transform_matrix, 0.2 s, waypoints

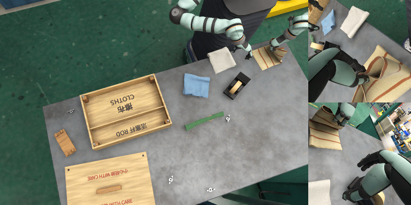R 388 -211 1003, 0 0 -100, 71 71 0, 60, tips 13 3 105, 18 76 105, 4 76 105. L 391 12 954, 7 29 -95, -3 96 29, 0, tips 13 -31 105, 19 -41 105, 3 -40 105. Base. Camera 842 -850 2091, -29 10 -95, 31 95 1
right matrix: -0.707 0.707 0.002 0.388 0.707 0.707 0.003 -0.211 0.001 0.004 -1.000 1.003; gripper: 0.060; thumb: 0.013 0.003 0.105; index: 0.018 0.076 0.105; middle: 0.004 0.076 0.105
left matrix: -0.997 -0.032 0.071 0.391 -0.010 0.956 0.294 0.012 -0.077 0.292 -0.953 0.954; gripper: 0.000; thumb: 0.013 -0.031 0.105; index: 0.019 -0.041 0.105; middle: 0.003 -0.040 0.105
base: 0.000 0.000 0.000

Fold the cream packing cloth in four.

right matrix: -0.707 0.707 0.002 0.388 0.707 0.707 0.004 -0.211 0.001 0.004 -1.000 1.003; index: 0.018 0.075 0.105
left matrix: -0.996 -0.034 0.077 0.391 0.001 0.907 0.421 -0.009 -0.084 0.419 -0.904 0.942; thumb: 0.015 -0.050 0.098; index: 0.016 -0.029 0.100; middle: 0.004 -0.036 0.102
